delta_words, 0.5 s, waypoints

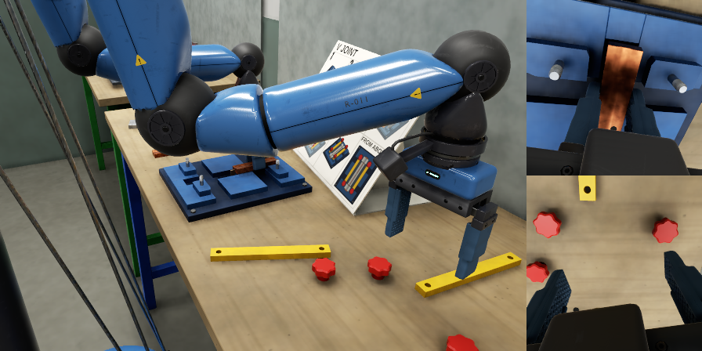R 213 322 441, 0 100 0, 59 0 -81, 94. L -14 411 875, 9 99 -11, 44 -14 -89, 27. Base. Camera 1303, 0 45 89, 100 -1 0

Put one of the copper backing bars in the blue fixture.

R right 0 L left 1 down 2 away 3 tipaway 1 tipleft 2 close 27 B500500500
